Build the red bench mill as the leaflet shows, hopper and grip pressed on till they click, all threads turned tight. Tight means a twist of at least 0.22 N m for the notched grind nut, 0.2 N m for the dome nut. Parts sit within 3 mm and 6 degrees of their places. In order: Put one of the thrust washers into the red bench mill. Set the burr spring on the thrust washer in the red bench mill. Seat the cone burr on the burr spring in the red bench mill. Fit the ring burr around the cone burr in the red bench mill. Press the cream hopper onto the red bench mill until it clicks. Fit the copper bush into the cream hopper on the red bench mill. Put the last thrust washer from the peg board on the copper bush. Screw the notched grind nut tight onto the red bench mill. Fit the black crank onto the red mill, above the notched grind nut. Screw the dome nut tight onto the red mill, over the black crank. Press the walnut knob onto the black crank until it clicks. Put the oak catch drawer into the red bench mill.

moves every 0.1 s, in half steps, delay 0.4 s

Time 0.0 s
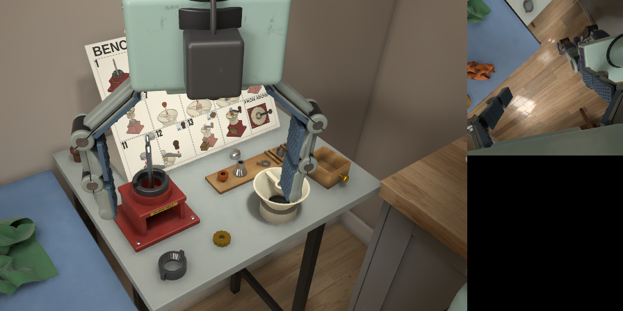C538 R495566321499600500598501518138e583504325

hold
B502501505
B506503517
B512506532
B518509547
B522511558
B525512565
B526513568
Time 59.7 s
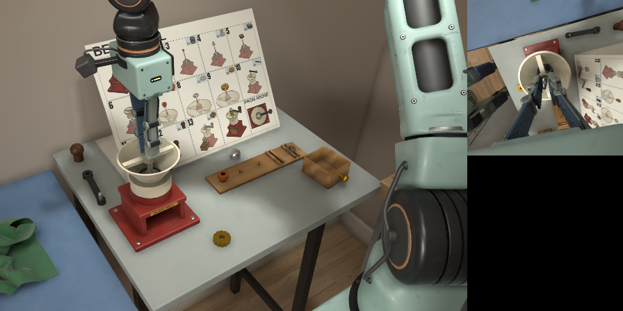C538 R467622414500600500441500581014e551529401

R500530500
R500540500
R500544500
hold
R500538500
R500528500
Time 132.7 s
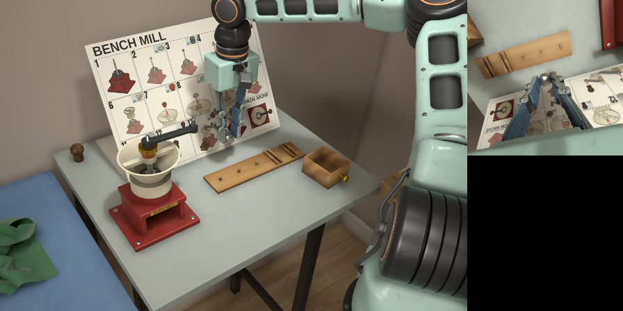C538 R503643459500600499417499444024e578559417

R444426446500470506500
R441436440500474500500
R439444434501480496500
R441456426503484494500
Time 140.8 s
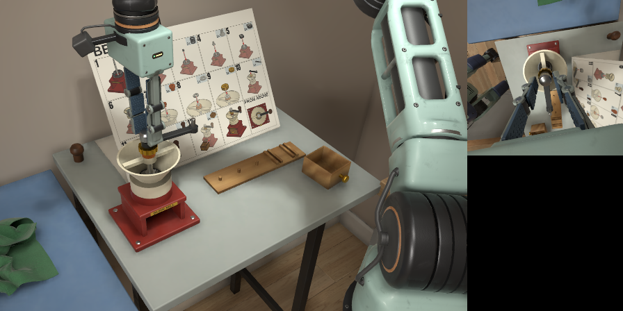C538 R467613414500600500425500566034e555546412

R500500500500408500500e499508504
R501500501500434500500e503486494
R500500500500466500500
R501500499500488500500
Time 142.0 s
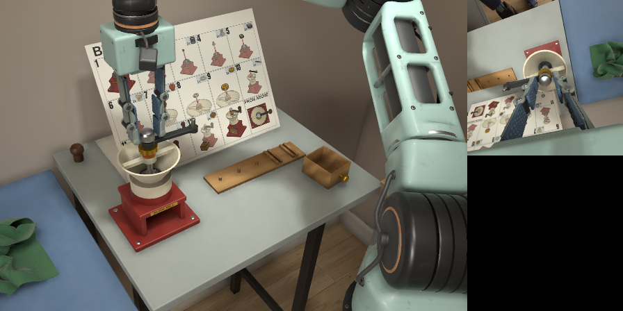C538 R467613414500600500417500445031e555553416

R500500500500504500500
R500500500500524500500
R500500500500550500500
R500500500500582500500
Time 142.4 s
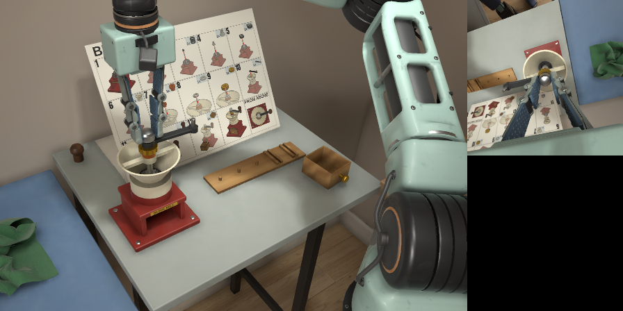C538 R467613414500600500417500445025e555553416

R500500500500606500500
R500500500500616500500
R500500500501616499500
R500500500501618499500
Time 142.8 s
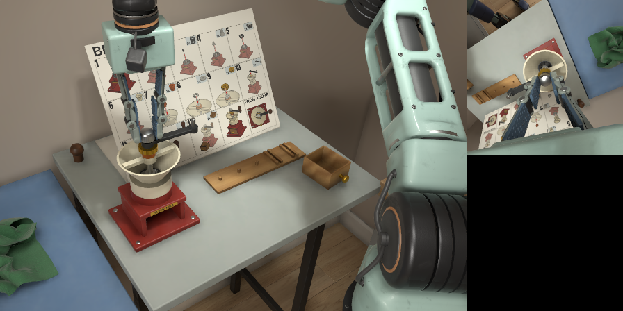C538 R467613414500600500405500470025e555551415

R501500499501616499500
R501502499501616499500e495462469
R501502499501616499500
R501502499501618499500
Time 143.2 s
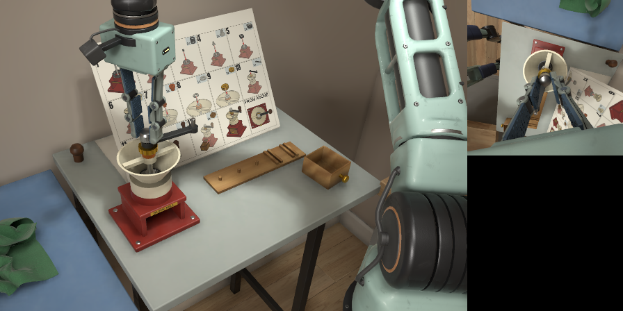C538 R467613414500600500416500554025e555542409

R501502499501618499500
R501502499501618499500
R501502499501618499500
R501502499501616499500
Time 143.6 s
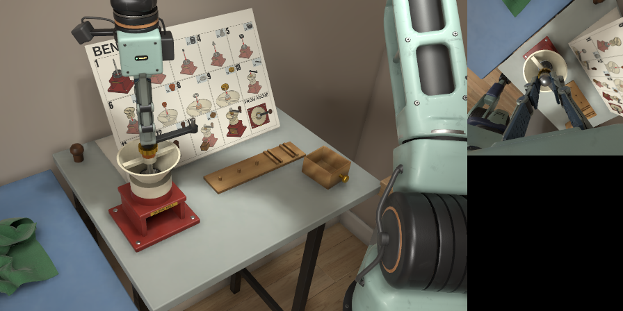C538 R467613414500600500489500599025e554533402

R501502499501616499500
R501502499501616499500
R501502499500618497500
R501502499500616497500
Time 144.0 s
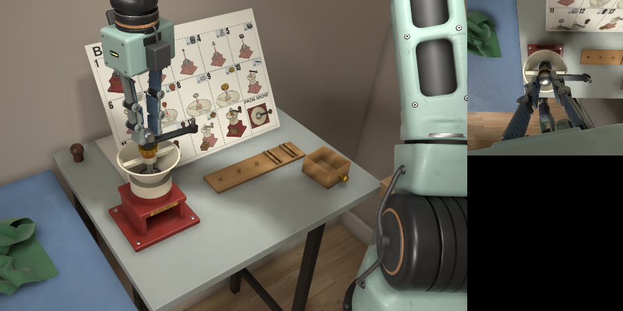C538 R467613414499600500571501570025e551525394

R501502499501618496500
R501502499501618496500e486492483
R501502499500612497500e496498496
R503502500501592499500e503504506
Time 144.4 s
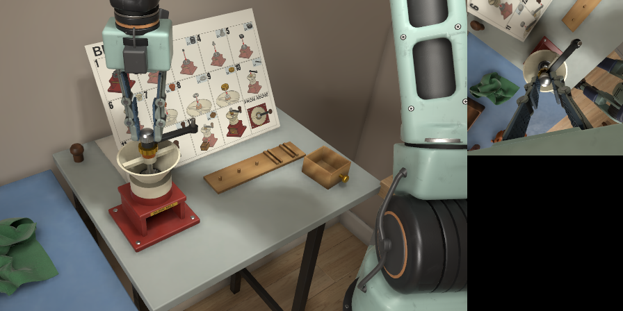C538 R467613414499600499599501489025e548520386

R501502499501566499500
R503502500499536499500e500504506
hold
hold
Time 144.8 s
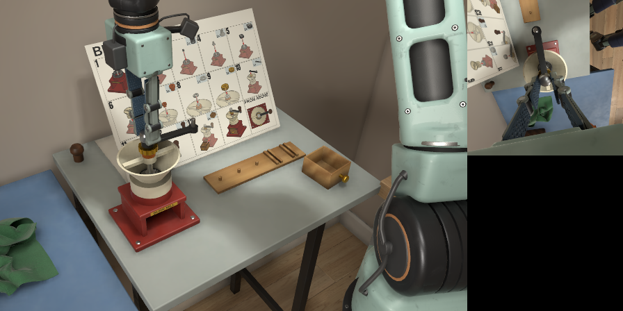C538 R467613414499600500557500418025e545517382

R503502500500498500510
R503502500500498500509
hold
R499500499499500499500
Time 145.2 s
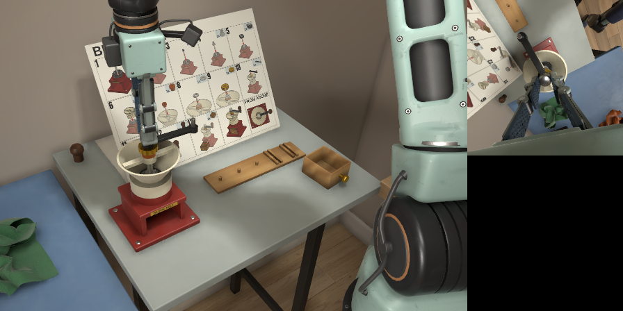C538 R467613414500600500536500407025e545518382

R499500499499496499500
R500500500500474500500
R501500501500448500500
R500500500500418500500
